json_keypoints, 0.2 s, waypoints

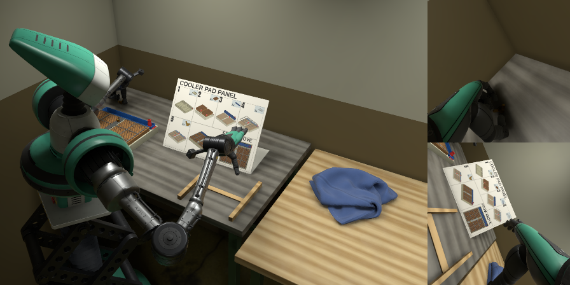R 513 -206 1031, 51 -1 -86, 50 82 28, 96, tips 15 -33 109, 21 127 110, 4 128 111, -12 128 107, -30 122 87. L 407 730 826, 1 1 -100, 26 -97 -1, 19, tips 17 -23 107, 17 -71 108, 7 -43 74, -10 -40 66, -21 -39 60. Base. Camera -179 -1250 1923, 41 72 -56, 87 -50 -1
{"right": {"points": [452.1, -204.2, 1134.5, 483.5, -253.1, 1014.5, 542.0, -158.5, 1047.3], "thumb": [15.3, -33.5, 109.1], "index": [21.2, 126.7, 109.6], "middle": [3.9, 127.7, 110.9], "ring": [-12.5, 128.1, 107.0], "little": [-29.7, 122.3, 86.9]}, "left": {"points": [405.3, 728.7, 946.4, 411.8, 711.2, 826.3, 401.7, 749.1, 826.6], "thumb": [16.8, -22.9, 107.4], "index": [16.7, -71.2, 107.5], "middle": [6.6, -43.1, 73.8], "ring": [-9.9, -40.0, 65.9], "little": [-21.4, -38.7, 59.8]}, "base": [0.0, 0.0, 0.000]}

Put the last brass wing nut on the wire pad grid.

{"right": {"thumb": [15.1, -34.0, 108.4], "index": [21.1, 127.6, 108.8], "middle": [3.8, 127.8, 110.8], "ring": [-12.4, 128.5, 106.9], "little": [-29.8, 123.3, 86.1]}, "left": {"points": [405.3, 728.7, 946.4, 412.0, 710.6, 826.3, 401.6, 749.7, 826.6], "thumb": [17.0, -22.2, 106.2], "index": [16.9, -71.1, 107.4], "middle": [6.6, -43.1, 73.9], "ring": [-10.0, -40.0, 66.0], "little": [-21.1, -38.7, 59.8]}, "base": [-0.1, 0.1, 0.000]}
